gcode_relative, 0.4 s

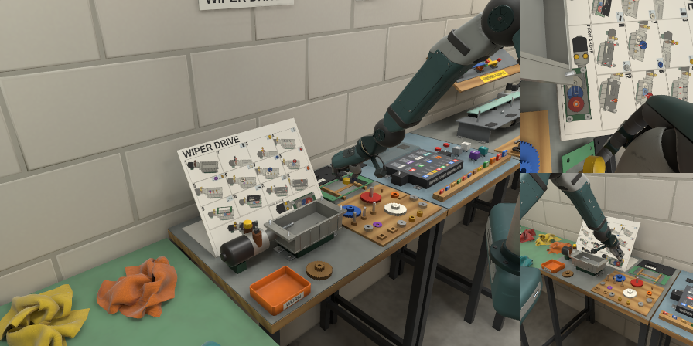R 395 544 969, 50 3 -86, -5 100 0, 7, tips 15 31 124, 15 62 125, 7 44 63. Base. Camera -648 315 1472, 82 40 -41, 43 -90 -4

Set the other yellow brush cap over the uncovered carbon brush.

G91 G1 X-86.0 Y36.7 Z7.7 A-0.2 B0.0 C8.2 S0.0
